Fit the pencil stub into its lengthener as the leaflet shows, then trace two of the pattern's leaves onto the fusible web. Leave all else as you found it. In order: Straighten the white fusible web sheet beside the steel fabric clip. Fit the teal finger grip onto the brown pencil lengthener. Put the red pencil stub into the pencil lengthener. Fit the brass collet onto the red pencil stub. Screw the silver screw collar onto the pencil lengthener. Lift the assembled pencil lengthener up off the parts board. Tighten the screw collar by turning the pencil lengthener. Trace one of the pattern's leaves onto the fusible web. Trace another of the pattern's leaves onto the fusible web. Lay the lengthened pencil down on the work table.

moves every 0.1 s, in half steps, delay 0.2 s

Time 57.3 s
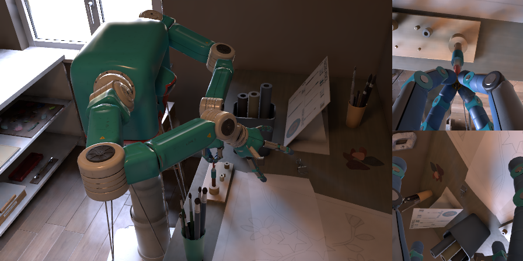C536 R545664448564571530427545550126t500427623i572500623m500573623r428500623e450624392 L508714503500600500559500419007t500510623i511500623m500490623r490500623e520649574

L500526500
L499518502
L500508500
hold
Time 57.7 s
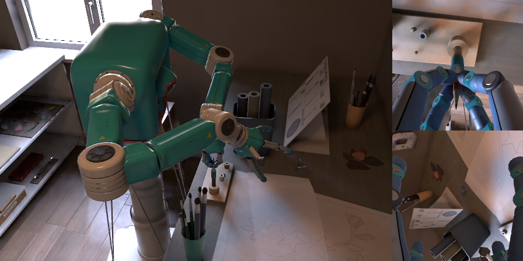C536 R545664448564571530427545550126t500427623i572500623m500573623r428500623e450624392 L508719503500600500559500419007t500510623i511500623m500490623r490500623e519652574

hold
Lt500497499i496500499m500505498r503500499
Lt500499500i499500500m500502500r501500500
Lt500501500i501500500m500499500r499500500
Lt500502500i502500500m500498500r498500500
L497500501t500504499i503500499m500497499r497500499
